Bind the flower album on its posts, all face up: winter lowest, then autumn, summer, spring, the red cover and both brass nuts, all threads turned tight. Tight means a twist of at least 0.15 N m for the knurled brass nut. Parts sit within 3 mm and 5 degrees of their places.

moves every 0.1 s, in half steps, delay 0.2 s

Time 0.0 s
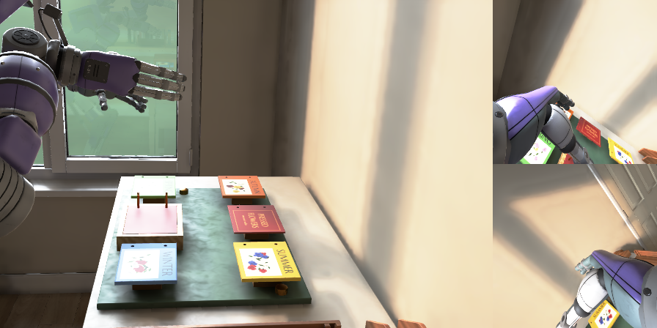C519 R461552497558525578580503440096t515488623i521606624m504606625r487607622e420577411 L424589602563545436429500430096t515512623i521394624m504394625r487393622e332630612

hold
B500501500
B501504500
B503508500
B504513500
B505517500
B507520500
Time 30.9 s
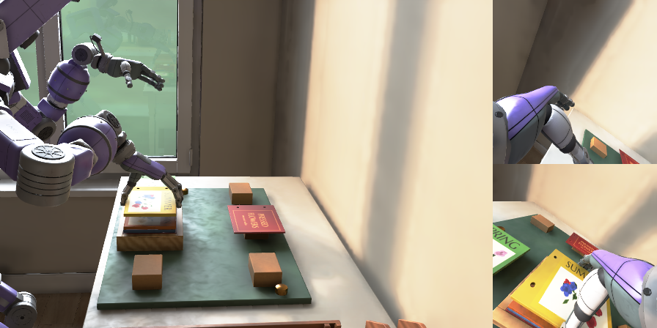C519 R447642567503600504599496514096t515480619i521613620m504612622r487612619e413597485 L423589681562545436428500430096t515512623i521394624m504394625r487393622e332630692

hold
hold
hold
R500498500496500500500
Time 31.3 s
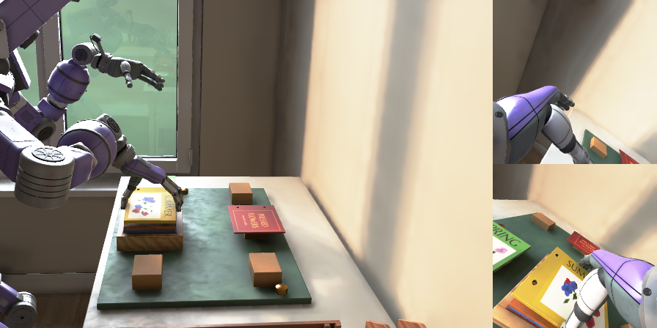C519 R447644567503600505599496514096t515481619i521614620m504612622r487612619e412598485 L423589681562545436428500430096t515512623i521394624m504394625r487393622e332630692

R500494500491500499500
R500492500491500499500
R500494500493500498500
hold
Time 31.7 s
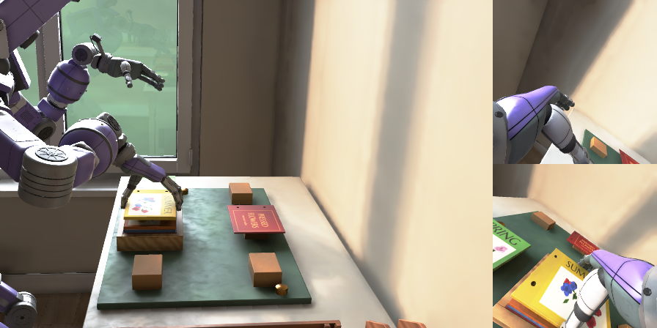C519 R447643567504600501599496514096t515481619i521614620m504612622r487612619e413598486 L423589681562545436428500430096t515512623i521394624m504394625r487393622e332630692

R501502502497500499500t499509503i500490504m500493502
R501504502
hold
R498500501
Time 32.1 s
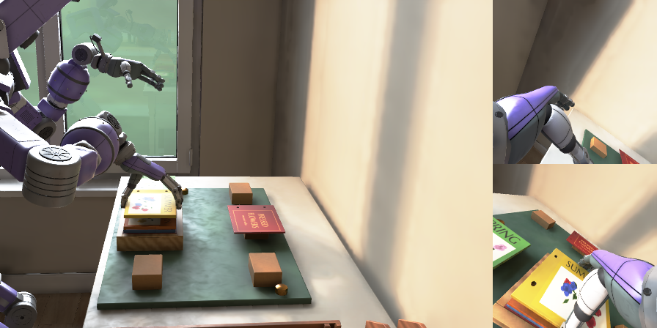C519 R447643567504600498599496514096t515480619i521614620m504612622r487612619e415599488 L423589681562545436428500430096t515512623i521394624m504394625r487393622e332630692

R497500499t499508502i500492503m500495501r501498500
Rt499507502
R499502498t498506502i500493503
R501502497m500495500r500499500
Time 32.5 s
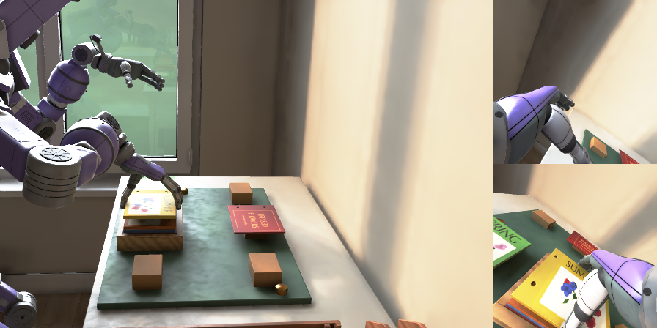C519 R447643567504600498599496514096t515480619i521614620m504612623r487612619e415599488 L423589681562545436428500430096t515512623i521394624m504394625r487393622e332630692

hold
R502500499t499505501m500496500r499500500
R501502502
R501508502
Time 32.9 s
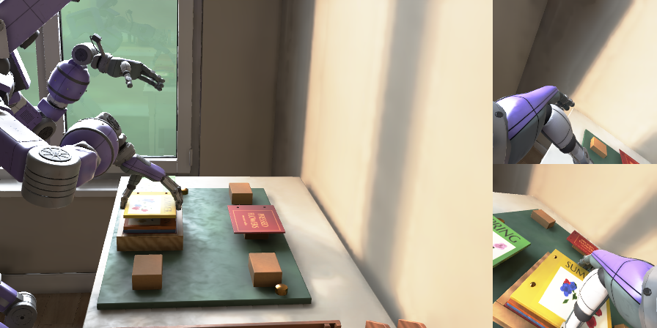C519 R447644566504600498599496514096t515480619i521614620m504612622r488613618e414599488 L423589681562545436428500430096t515512623i521394624m504394625r487393622e332630692

R500512500t498506502i500492503m500495501r501499500
R500508500t498508502i500491503m500494501
Rt499509503
Rr500499500
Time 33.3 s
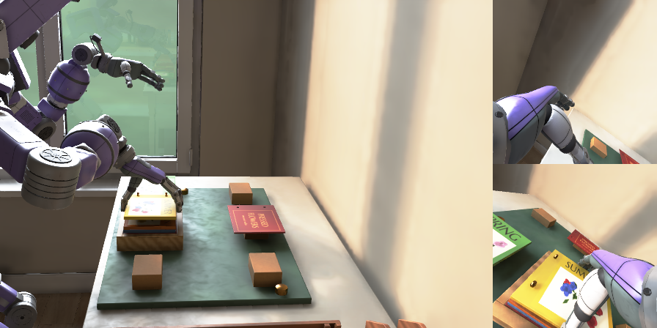C519 R447646566504600498599496514096t515480618i521614620m504612622r487613618e414600488 L423589681562545436428500430096t515512623i521394624m504394625r487393622e332630692

Rt499510503i499490504m500493502
R500500500
R500504500504500500500
R500510500506500500500t501508503i500492503m500495501
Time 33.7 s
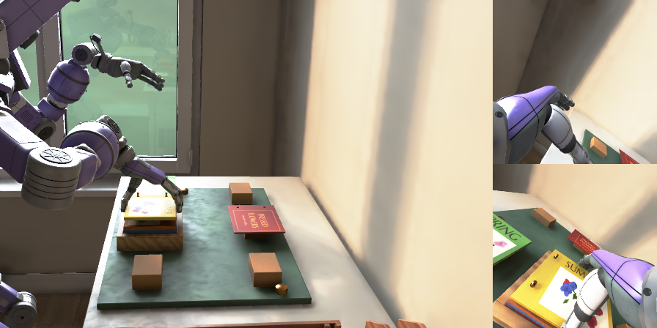C519 R447646566504600498599496514096t515481619i521614620m504612622r488613618e414600488 L423589681562545436428500430096t515512623i521394624m504394625r487393622e332630692

R499512498506500500500t500503501i500497501m500498500r500499500
R500510500t500499500i500501500m500501500r500501500
R500506500t498499499i500501499m500502499r500502499
Rt501498499i500501499m500502499r500503498
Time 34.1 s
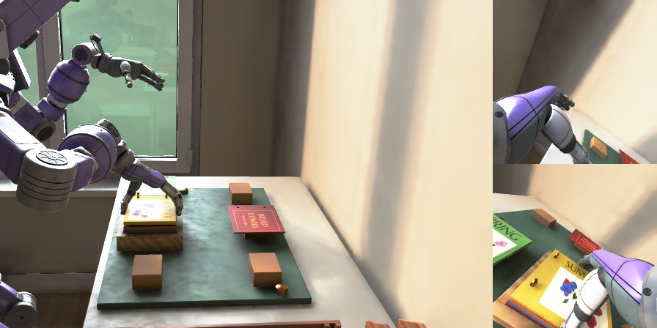C519 R447648566504600502599496514096t516480619i521615620m504613622r487613617e413600486 L423589681562545436428500430096t515512623i521394624m504394625r487393622e332630692

Rt500498498i500502498m500502498r500503498
Rt505494497i500507495m500506495r500506496
Rt500494496i500505496m500506495
Rt498497498
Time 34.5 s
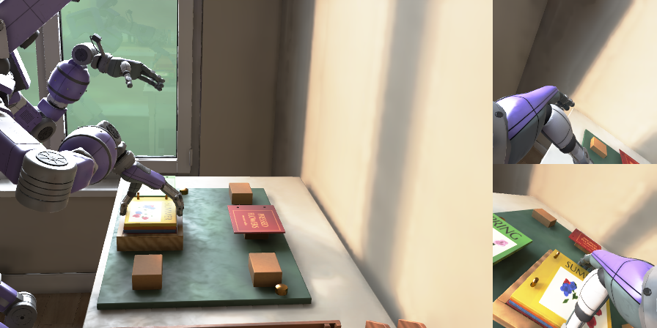C519 R447648566504600502599495514096t516477617i521617618m504615621r487616616e413600486 L423589681562545436428500430096t515512623i521394624m504394625r487393622e332630692

R500496500t497500499
R500480500i500499500
R500460504
R497446527
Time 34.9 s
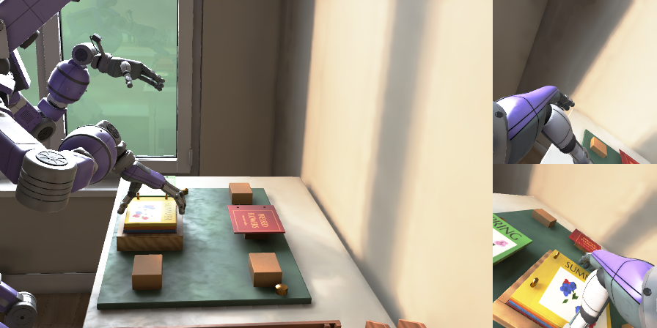C519 R447647566504600502599496514096t515474615i521621615m504621616r487621613e413600486 L423589681562545436428500430096t515512623i521394624m504394625r487393622e332630692

R495446553t500499500
R490468581499502503500e562506588
R489492601
R488506609
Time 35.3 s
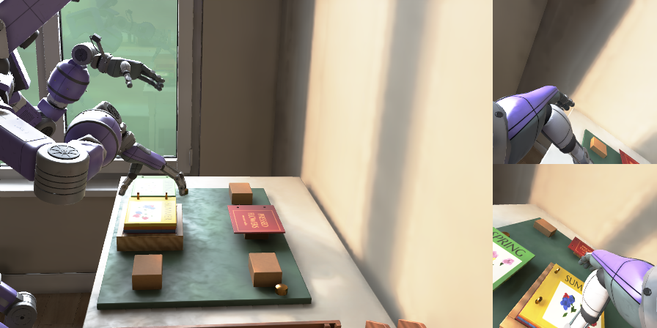C519 R446637574504600502599495514096t515474615i521620615m504621616r487621613e418599492 L423589681562545436428500430096t515512623i521394624m504394625r487393622e332630692

R486508608e548496614
R485506606e543464612
R487504606498500501500e535448613
R488506608e524448613
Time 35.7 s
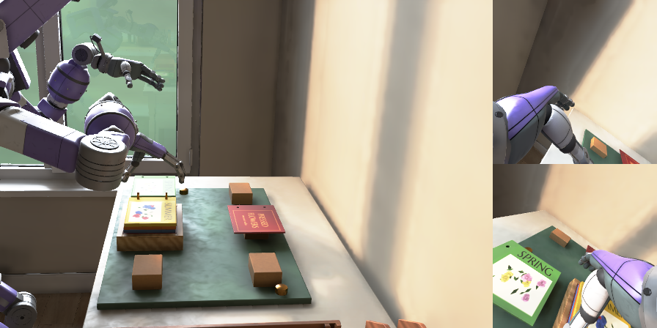C519 R443638597503600501599497513096t515473615i521620615m504621616r487621613e430601516 L424589681562545436428499430096t515512623i521394624m504394625r487393622e332630692

R489506599e510468603
R491504578
R494502552
R497502525
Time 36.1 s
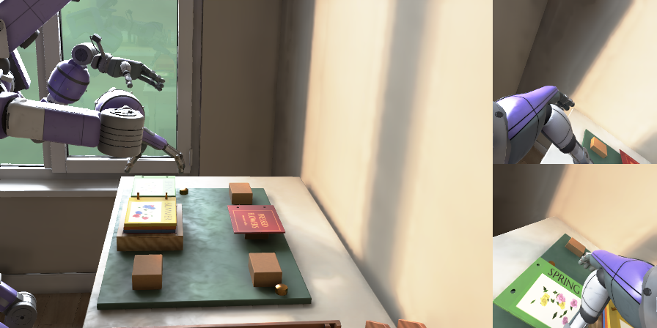C519 R440639619503600500599497513096t515473615i521620615m504621616r487621613e435591540 L423589681562545436428499430096t515512623i521394624m504394625r487393622e332629692

hold
hold
hold
R499520496
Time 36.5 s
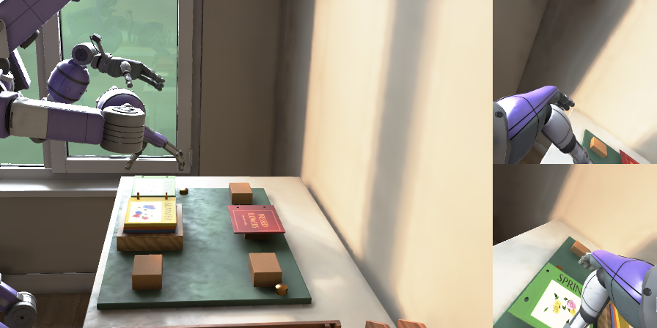C519 R440639624503600500599497513096t515473615i521620615m504621616r487621613e434591547 L423589681562545436428500430096t515512623i521394624m504394625r487393622e332629692

R498540494
R500554496
R500560496t500503502i500499502m500497502r500498502
R499546498t500505503i500493505m500495503r500495503
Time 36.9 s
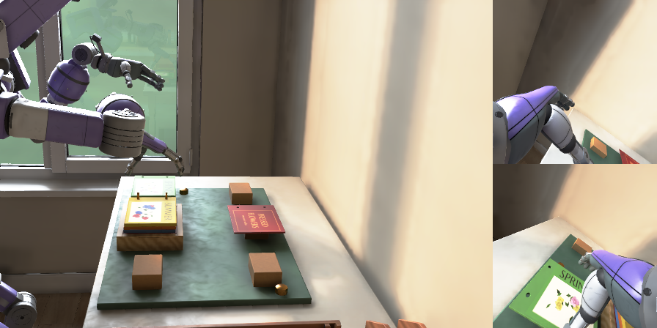C519 R439645623503600500599497513096t515473615i521620615m504621616r487621613e434593547 L423589681562545436428500430096t515512623i521394624m504394625r487393622e332630692

R499530498t500505503i500492506m500495504r500495503
R500512500i500493504m500496503r500495503
R500504500i500499500m500496503r500496503
Rt500498499i500496502m500499500r500495504
